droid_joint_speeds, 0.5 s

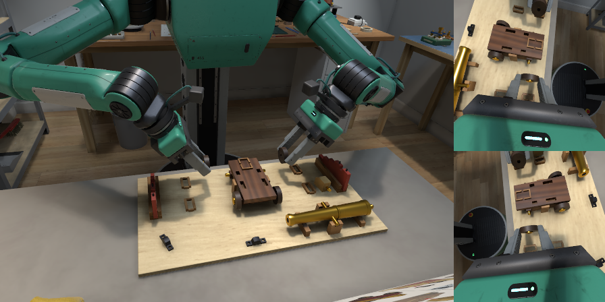R joints 61 55 -65 110 -83 67 -39, 545 -171 69, 3 59 -81, 100 -6 0, 37. L joints 53 30 -53 104 -98 81 -34, 556 27 68, -4 -59 -81, -100 7 0, 37. Torso joints 522. Base. Camera 1054 -293 462, -78 27 -57, 30 95 5

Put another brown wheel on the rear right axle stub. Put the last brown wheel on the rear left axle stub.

[-0.08, -0.14, -0.06, -0.07, -0.14, -0.11, 0.05, 0.75, -0.05, -0.12, -0.10, -0.10, -0.14, -0.10, -0.02, 1.00, 0.000, 0.000, 0.000, 0.000]
